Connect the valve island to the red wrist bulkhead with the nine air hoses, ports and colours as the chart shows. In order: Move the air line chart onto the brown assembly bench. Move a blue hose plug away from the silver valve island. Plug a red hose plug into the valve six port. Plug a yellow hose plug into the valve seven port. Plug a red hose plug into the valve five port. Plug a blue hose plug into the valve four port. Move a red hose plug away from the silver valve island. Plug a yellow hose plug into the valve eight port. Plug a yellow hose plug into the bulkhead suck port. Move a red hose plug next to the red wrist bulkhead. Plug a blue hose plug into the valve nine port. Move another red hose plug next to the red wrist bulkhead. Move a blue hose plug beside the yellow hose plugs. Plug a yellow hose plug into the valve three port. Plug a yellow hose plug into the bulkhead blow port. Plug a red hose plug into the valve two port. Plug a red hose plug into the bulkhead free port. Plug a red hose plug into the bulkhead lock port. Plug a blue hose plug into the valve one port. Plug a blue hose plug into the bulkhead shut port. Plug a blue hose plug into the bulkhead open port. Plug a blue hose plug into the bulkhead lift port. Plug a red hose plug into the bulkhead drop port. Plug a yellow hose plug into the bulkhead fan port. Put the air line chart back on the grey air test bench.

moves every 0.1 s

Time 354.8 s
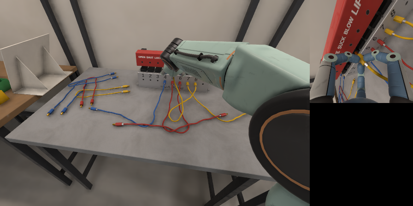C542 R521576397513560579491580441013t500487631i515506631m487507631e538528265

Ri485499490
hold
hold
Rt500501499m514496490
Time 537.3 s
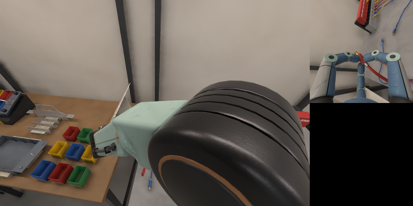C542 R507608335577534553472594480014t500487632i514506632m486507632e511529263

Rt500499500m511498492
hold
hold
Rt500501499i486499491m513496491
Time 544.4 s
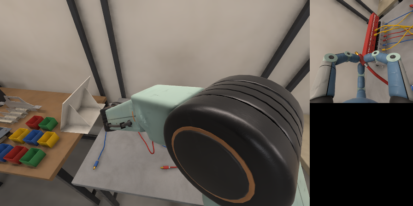C542 R513593354579524557481597486014t500487632i514507631m486508631e515530268

Rt499500500
hold
hold
hold
Rt500501500
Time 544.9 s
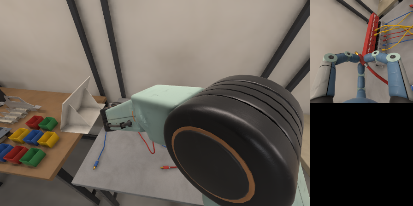C542 R513593354579524557481597486014t500487632i514507631m486507631e515530268

R500503501i485497490m516497489
R502511503500499502500
R504520505500497504500i485498490
R507531507498495505500
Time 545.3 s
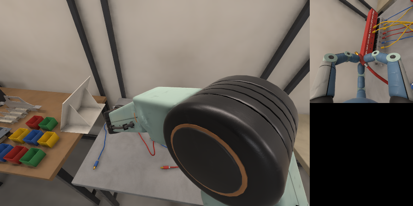C542 R514600356576527559478596485014t500487632i514507631m486508631e515530269

R509539509496494505500
R510541510495494505500m515497490
R511541510494495504500
R511540512492494504500
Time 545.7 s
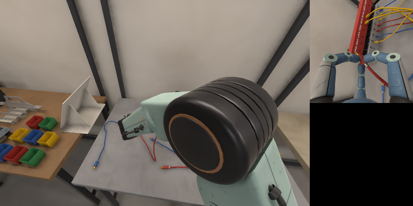C542 R519619360569536562473593476014t500487632i514507631m486508631e515533274

R511539514489493503500i486498491
R513538514487491500500
R515539512485490498500
R518538511484490496500
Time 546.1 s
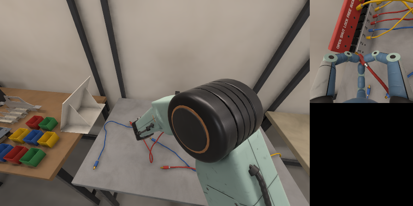C542 R525636366562549562479586454014t500487632i514507631m486508631e517538281

R521536510485490494500
R525531510488488492500m514497490
R527527511490485490500
R523522510492481488500
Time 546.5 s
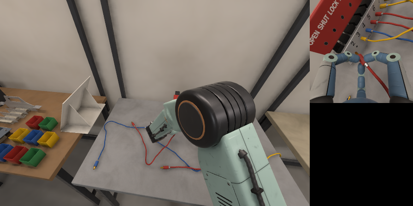C542 R536649371556552565501577437014t500487632i514507631m486508631e522543289

R518520508493479486500
R516523505492479487500
R516526505492482489500
R516523512495490494500
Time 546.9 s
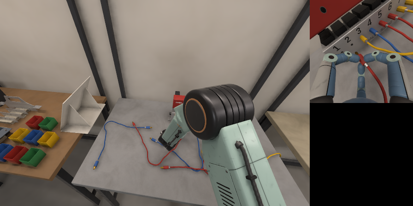C542 R543660374546551573533566433014t500487632i514507631m486508631e527548295

R513518518
R507511518
R503504514501500501500
R501500507
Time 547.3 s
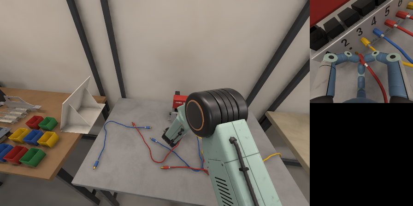C542 R546664381545551573533566433014t500487632i514507631m486508631e530554300

hold
hold
R499498504
R499495508
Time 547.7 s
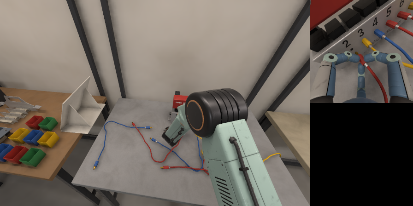C542 R546664382545551573533567433014t500487632i514507631m486508631e530554300

R499494509
R499495508
R499499507m514497491
R500503505
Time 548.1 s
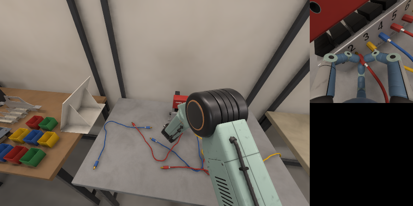C542 R545662386545551573533566433014t500487632i513507631m486508631e530554300

R500504504
R500503504m515496490
R500503503
R500502502i486497490
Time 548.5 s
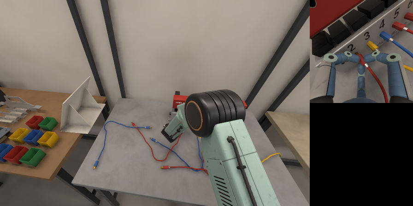C542 R545663387545551573533567433014t500487631i513508631m486508632e530556301

R501501503i485496490m516496489
R501501504t500502500
R501501504i485495489
Rm517495488
Ri485495489
